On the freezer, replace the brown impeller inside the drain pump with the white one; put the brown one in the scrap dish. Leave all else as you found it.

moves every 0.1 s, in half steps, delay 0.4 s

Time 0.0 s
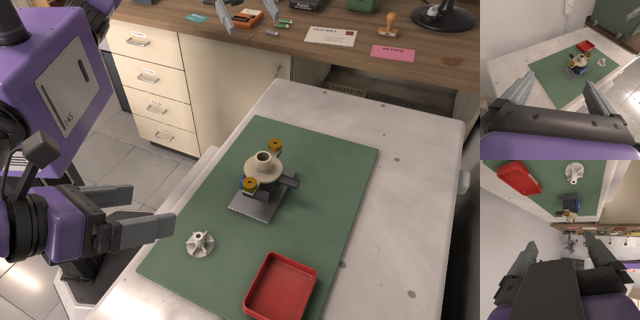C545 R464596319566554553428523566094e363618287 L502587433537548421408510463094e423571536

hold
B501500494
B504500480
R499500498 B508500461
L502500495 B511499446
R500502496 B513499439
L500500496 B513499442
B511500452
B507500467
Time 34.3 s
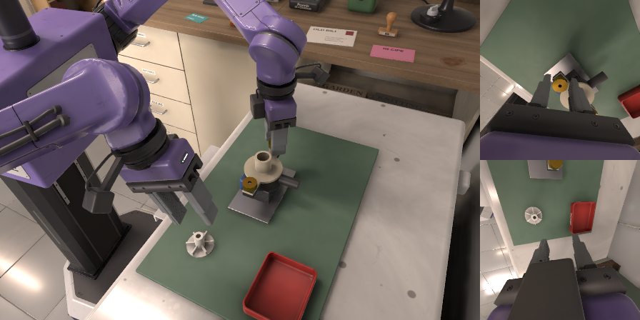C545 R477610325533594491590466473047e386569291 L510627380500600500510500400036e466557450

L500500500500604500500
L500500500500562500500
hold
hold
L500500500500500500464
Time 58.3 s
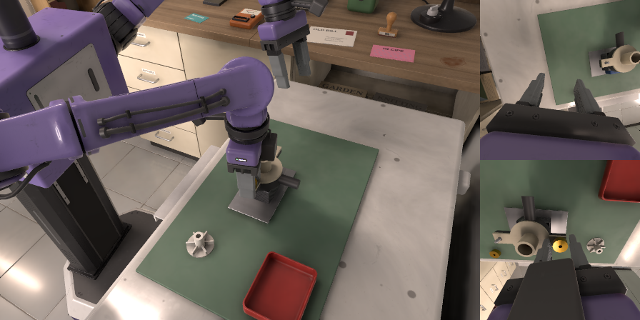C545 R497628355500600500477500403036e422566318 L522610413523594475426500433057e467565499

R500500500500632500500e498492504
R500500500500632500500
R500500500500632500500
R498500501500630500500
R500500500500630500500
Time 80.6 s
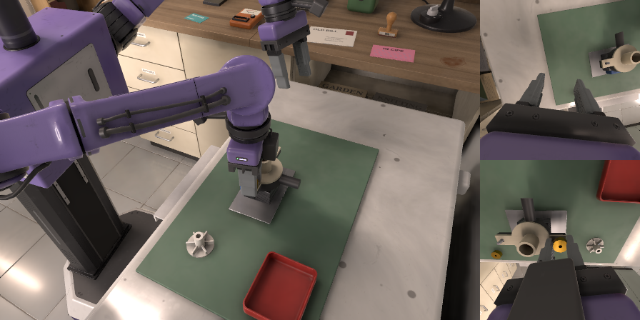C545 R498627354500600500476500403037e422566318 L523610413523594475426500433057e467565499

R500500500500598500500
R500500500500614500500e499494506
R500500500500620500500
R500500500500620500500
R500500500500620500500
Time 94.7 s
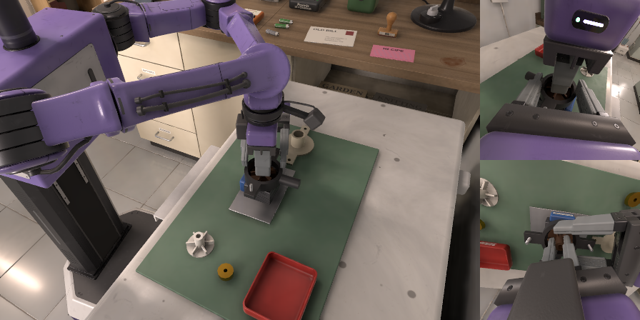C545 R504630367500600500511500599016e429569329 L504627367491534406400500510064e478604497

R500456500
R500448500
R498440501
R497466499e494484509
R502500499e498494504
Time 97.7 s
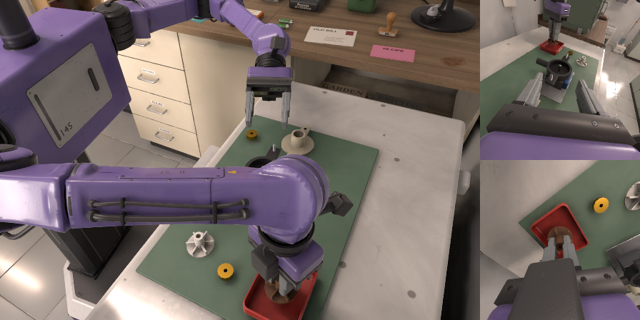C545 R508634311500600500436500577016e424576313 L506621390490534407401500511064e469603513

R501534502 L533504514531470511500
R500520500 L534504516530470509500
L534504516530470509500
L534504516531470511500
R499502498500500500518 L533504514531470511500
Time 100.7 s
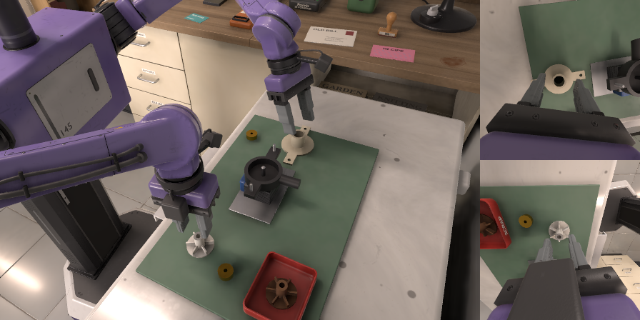C545 R472635336500600500405500530034e399566297 L525634401524594475429500430048e474571489

hold
hold
R500500500500498500466 L500500500500500500460
L500500500500500500460
L500500500500500500460
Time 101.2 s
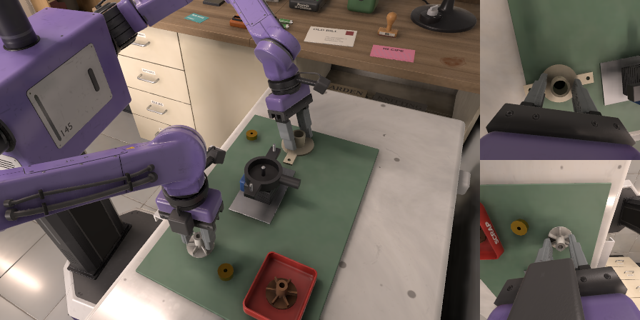C545 R473643335500600500405500530034e401569296 L526644400524594475428500430048e476575488

L500498500500500500490
L500498500500500500490
L500498500500500500490
R500494500 L500496500
R500468500 L500478500
R500436500 L499456503
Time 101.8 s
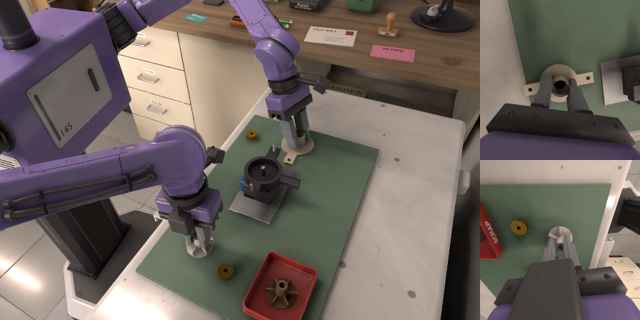C545 R473643335500600500404500529017e401569296 L526644401524594475428500430030e476575488

R506402506500494500500 L499430510
R515388519498486501500 L499414520
R540402543498482501500 L499408534500498500500
R564432568500480500500 L497416547
R583466587500480500500 L499432549
R590490594500480500500 L500448543
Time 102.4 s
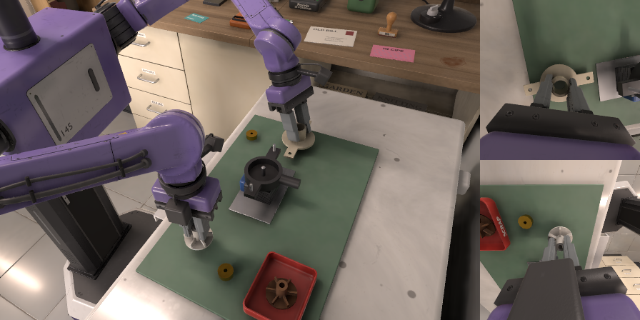C545 R473633335500600501404500528017e399566297 L526638401524594475428500430030e475573489

R591502595500480500500 L499468527
R589506592501480497500
R577514581501480497500
R561522563501482497500
R537520538501488497500
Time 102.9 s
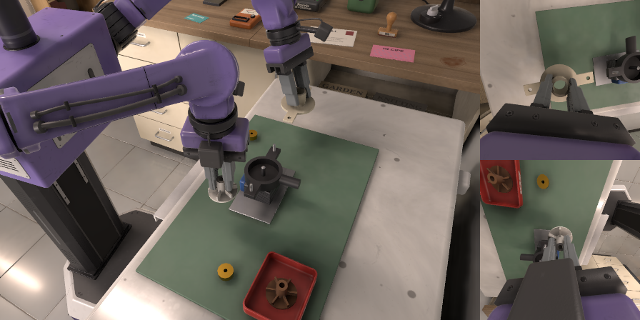C545 R487619350499600500401499514017e413560313 L525620410524594475429500430030e470568496

hold
hold
hold
hold
R502506499500496500500
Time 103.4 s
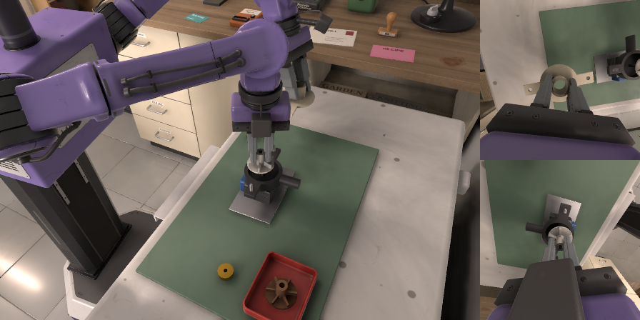C545 R503621367499600500400499499017e428565330 L525618412524594476429500430030e469567497

R502512499500492500500
R500514500500480500500
R499512498500470500500
R500510500500462500500
R500510500500460500500
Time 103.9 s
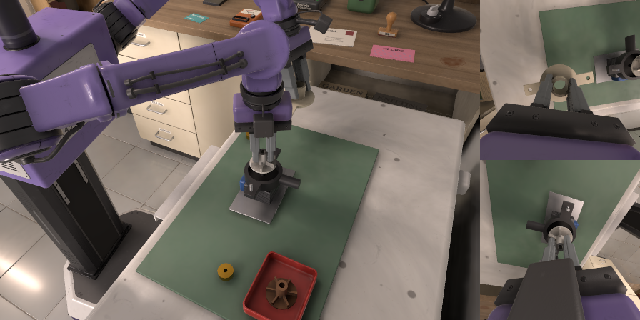C545 R503622367500600500400500498017e428565330 L525618412524594476429500430030e469567497

R500512500500458500500
R500514500500456500500
R499518498500454500500
R500518500501458502500
R500516500501472502500
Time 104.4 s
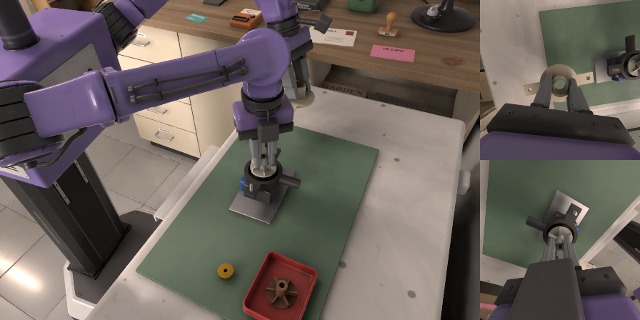C545 R504625367500600500403500476017e428567330 L525618412524594476429500430030e469567497

R500512500499486503500
hold
hold
R500508500500500500500
L502500499
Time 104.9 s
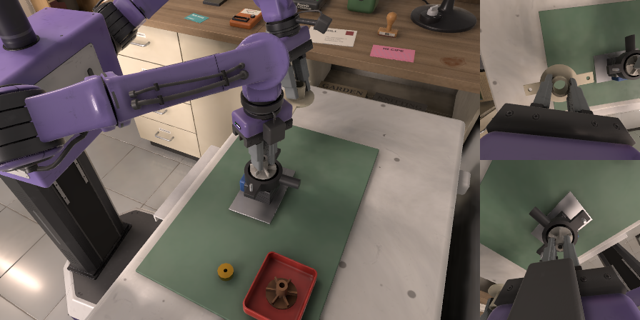C545 R504626367500600501415501447017e429568329 L525618412524594476429500430030e469567497

hold
hold
R500512500
R500518500
R500522500
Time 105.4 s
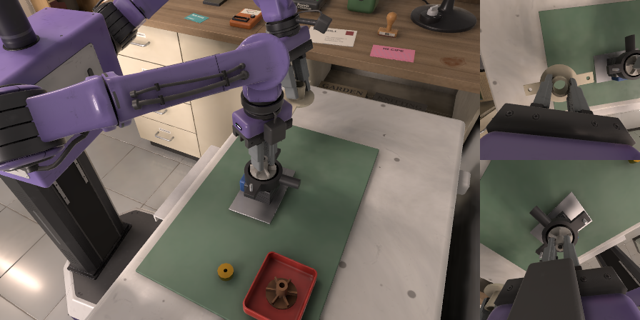C545 R503626367500600500417500445017e429568329 L525618412524594476429500430030e469567497

R500524500
R500522500
R500524500
R500524500
R500528500
R502534499
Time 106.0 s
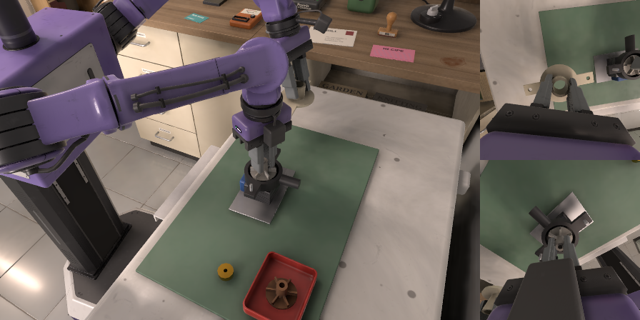C545 R503628367501600500417501444017e429568329 L525618412524594476429500430030e469567497

R502538499 L504502499
R502538499
hold
R502524499
R502516499
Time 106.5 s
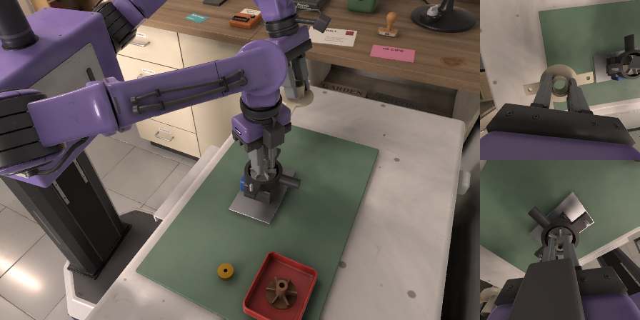C545 R503629367502600500417501444017e429569328 L525618412524594476429500430030e469567497

R500500500
R500492500
R500490500
hold
hold
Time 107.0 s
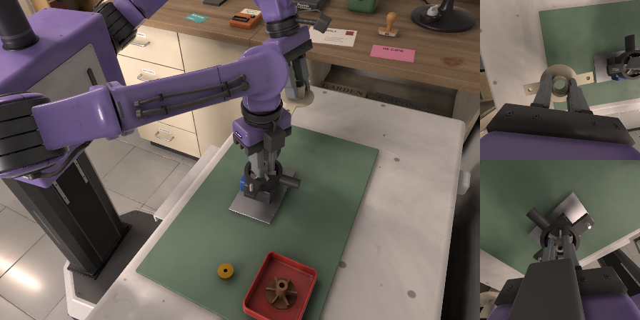C545 R503631367500600500417500444017e429570328 L525618412524594476429500430030e469567497

hold
hold
R500500500
R500506500
R500512500
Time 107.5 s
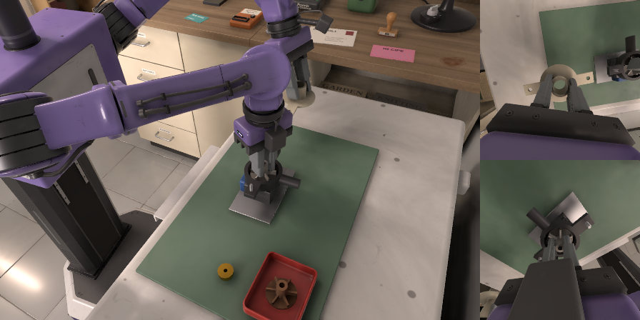C545 R503631367499600500417500445017e429569329 L525618412524594476429500430030e469567497

R500516500
R500520500
R501520497
R499520498
R499518498
R500514500
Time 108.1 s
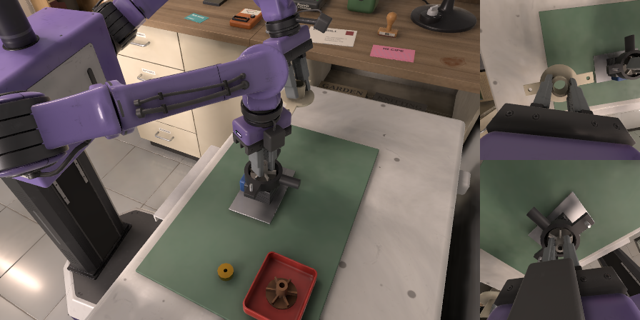C545 R503631367501600500417501445017e429569328 L525618412524594476429500430030e469567497

R500508500
R500502500
R500498500
hold
hold
hold
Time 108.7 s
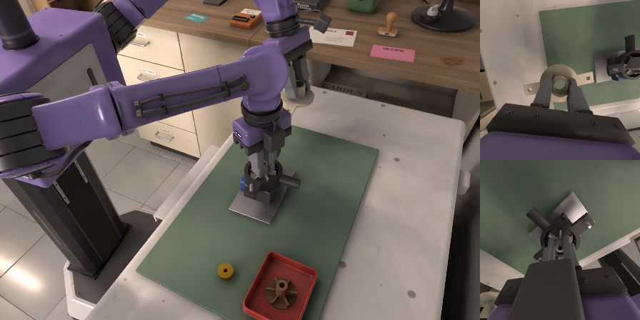C545 R503631367501600500417501445016e429570328 L525618412524594476429500430030e469567497

R499498498500500500518
hold
hold
R500500500
R499486498500496500500 L493500486
R499462496500486500500 L480500458
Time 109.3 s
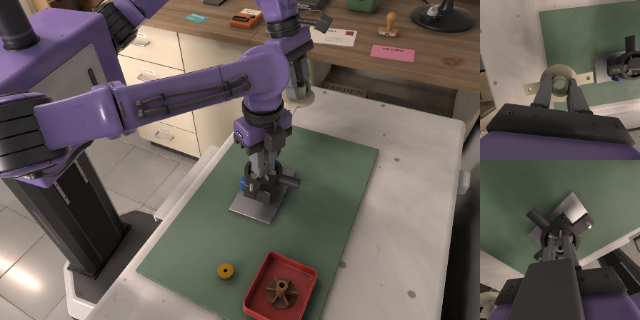C545 R504631367500600500417500445028e429570328 L525618412524594476429500430030e469567497

R492444477500480500500 L466500427
R478444445500476500500 L454500401
R465460413500474500500 L448498388
R458480396500474500500 L445498383
R455494388500474500512 L444500381
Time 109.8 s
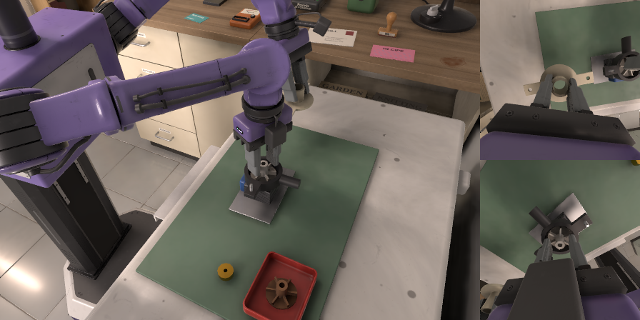C545 R504627367500600500419500441034e429568328 L523618408524594476429500430030e469567495

R455500388500474500500 L445502383
R456502390500474500500 L449506393
R456504390499476503500 L457514409
R461520397499476503500 L470516436
R466548412498476501500 L484510468
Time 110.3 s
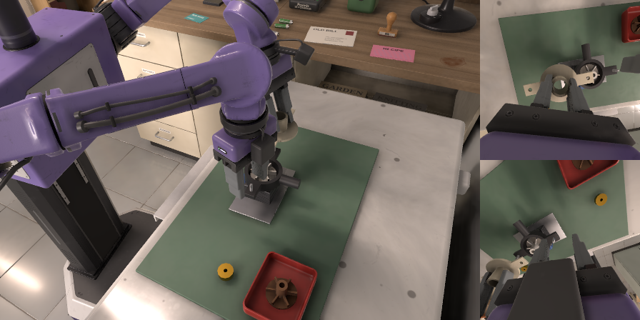C545 R496620346501600500433501426046e419564316 L512618382524594476429500430030e472563477

R475570437498474501500
R486578468498474501500 L500500500
R495562489498480501500
R499536498500488500500 L501500502
hold
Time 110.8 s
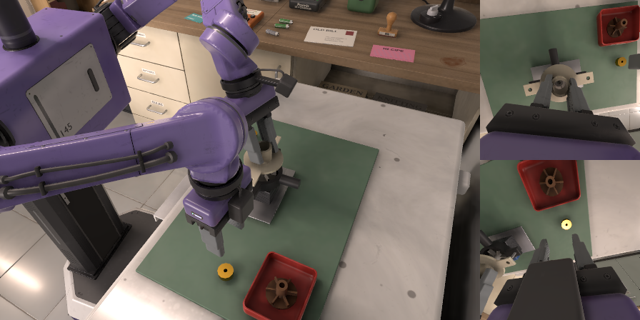C545 R487626323500600500449501414046e406566302 L504620366524594476429500430030e472563461

hold
hold
hold
R500522500500498500497 L500506500500502500500
R500544500500496500497 L500510500
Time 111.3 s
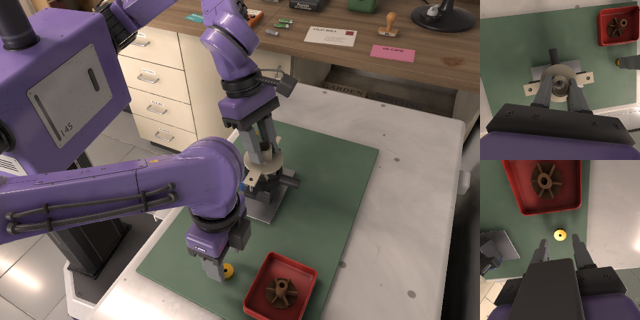C545 R485636321500600500459500409046e405570298 L504621366524594476429500430030e472563461

R500558500500494500500 L500514500
R502552499500494500500 L500514500
R500534500 L500514500
L498512501
hold
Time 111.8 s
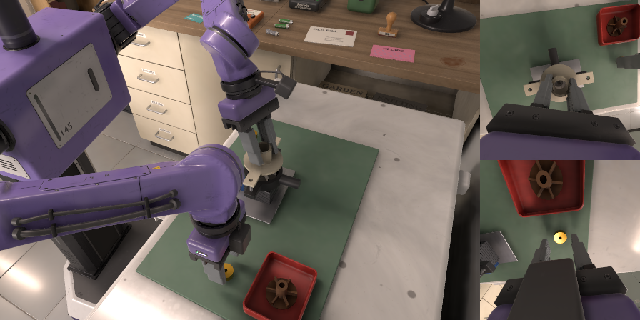C545 R485640321500600500461500408043e406572298 L504622366524594475428500430030e472563461

hold
L500500500
hold
hold
L500508500
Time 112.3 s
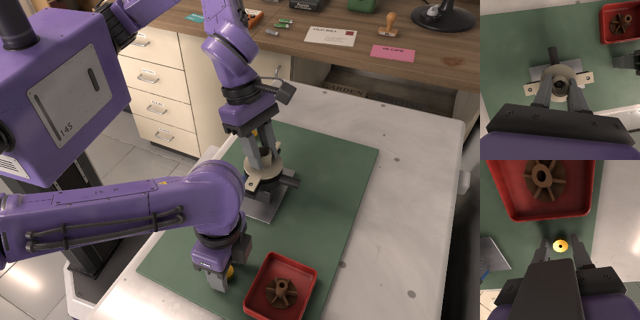C545 R486646321500600500463500407043e407575297 L504624366524594475428500430030e473564462

R500500500500500500460 L500516500
R500500500500500500460 L500520500
R500500500500500500471 L500516500
hold
R500496500
R500472500
R500442500 L498500501500500500521
R501410502500498500500
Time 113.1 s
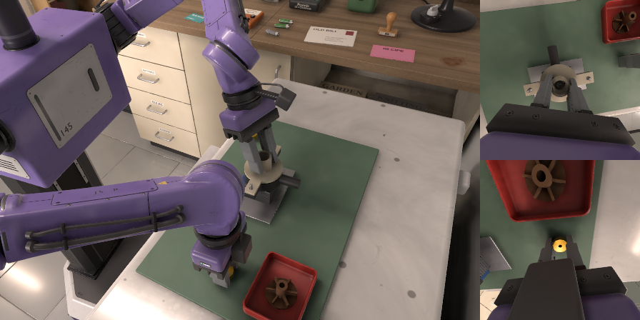C545 R486646321500600500463500407025e407575297 L504627366524594476428500430030e474566461

R502394511 L499496503500498500500
R511394531 L499470506500486507500
R520408556 L497444514500472514495
R529440584 L493438548503462519500
R536468603500498500500 L488452587507460522500
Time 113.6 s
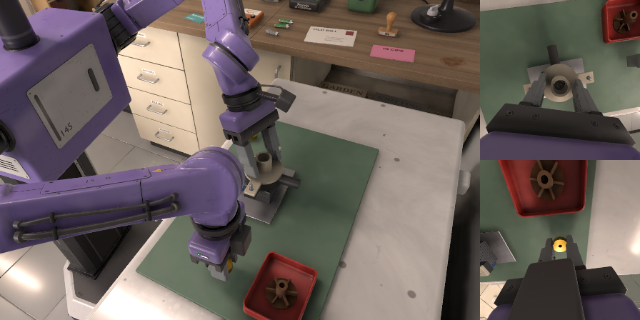C545 R486638320500600500463500407025e405571298 L504628366524594475428500430051e474566461

R539490613 L484474618507460522500
R539500613 L483490631509460521500
R532512596 L484504635509460521500
R527520573 L482514629510460519500
R515516541 L483546609513460520500e488506570
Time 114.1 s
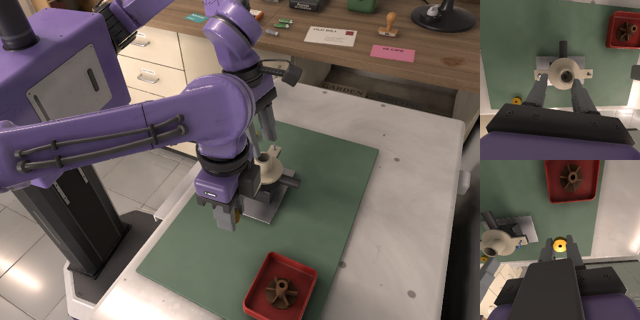C545 R490620334499600500464500407025e411563308 L503618374518596481444495417046e472561465

R507508517 L486576584515460519500
L490594550515460516500
L494588523513460513500
L497558507507472507500
L498526501
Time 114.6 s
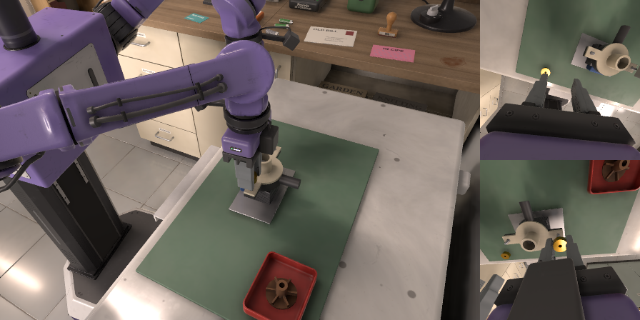C545 R497622354499600500464500407025e421565319 L499619402508599491473494404046e469560486

hold
L498500501
hold
R500502500 L502504499500498500497
R502506499 L501522502500484500497
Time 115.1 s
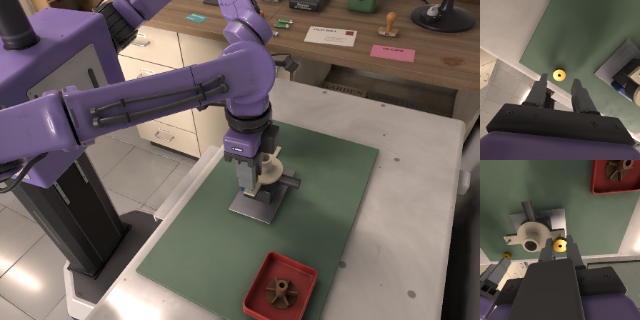C545 R498622354500600500464500407025e421565319 L498635408500600500499500400046e471565487

R502512499 L499542503500468500500
R502512499 L499556503500458500500
R502512499 L500552500500458500500
R500508500 L500534500500472500500
R498508501 L499514498500486500500
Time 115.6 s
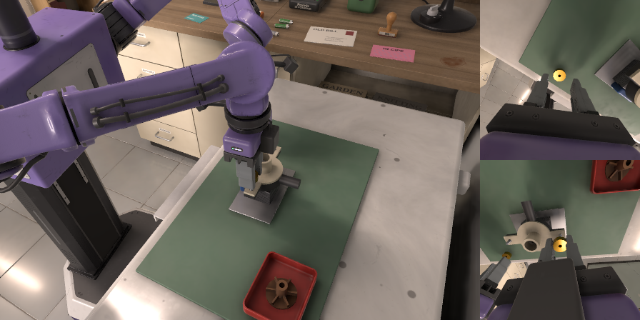C545 R497623354500600500464500407025e421565318 L498636408500600500501500400043e472565487

R498508501
R498510501
L500500500
hold
hold
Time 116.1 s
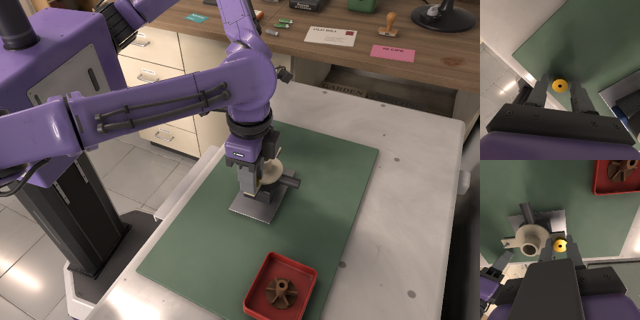C545 R498625354500600500464500407025e422566318 L498646409500600500527500404043e474569486

R498504501
R498496501
R498490501
R500484500
R500486500
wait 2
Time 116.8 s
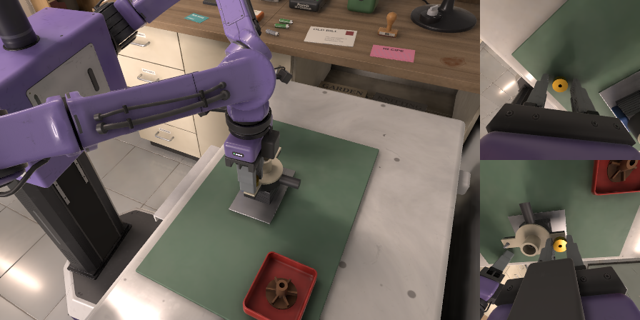C545 R498625354500600500464500407025e422566318 L498646409500600500527500404043e474569486

hold
R500502500
R497506499
R497508499
R499510498e498496501
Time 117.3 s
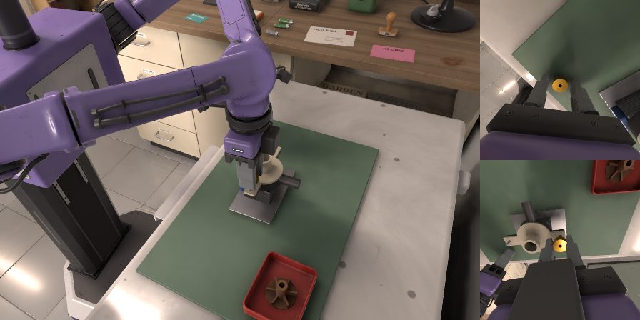C545 R498623354500600500464500407025e422565319 L498646409500600500527500404043e474569486

R500508500e499496503
R501508502
R500508500
R500510500
hold
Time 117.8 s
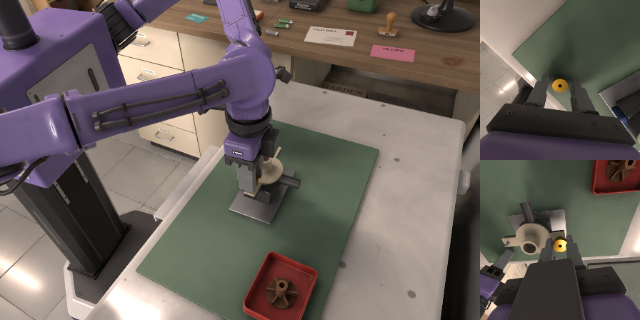C545 R498624354500600500464500407025e422565318 L498646409500600500527500404043e474569486

hold
hold
R500504500 L500500500500500500460
R500510500500506500500 L500500500500500500460
R500510500500544500500 L500500500500500500473
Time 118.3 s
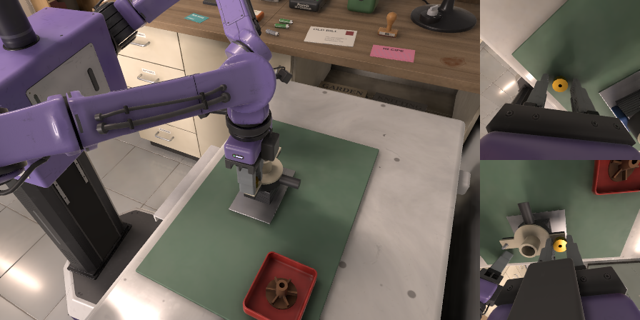C545 R498626354500600500464500407025e422566318 L498646409500600500527500404043e474569486

R500506500500588500500 L500496500500498500500
R502504499500620500500 L500472500500484500500
R502504499500630500500 L502442499500468500500
R502504499500630500500 L502408499500458500500
R502504499500630500500 L506390501500456500500
